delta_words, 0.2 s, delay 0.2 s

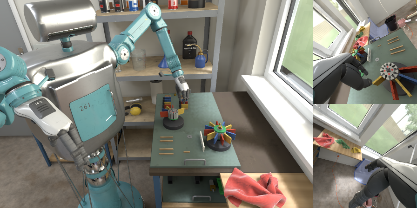R -224 324 339, 0 100 0, 81 0 -58, 96, tips 15 -12 123, 21 106 124, 4 106 125. L 113 588 987, 1 100 0, -49 0 87, 6, tips 15 -32 124, 15 -62 126, 6 -43 74. Base. Camera 1541, -3 52 85, 100 6 0

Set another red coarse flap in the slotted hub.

R up 1 tipaway 0 L right 5 down 10 away 21 cw 4 close 1t500500500i500500500m500500500 B500500500
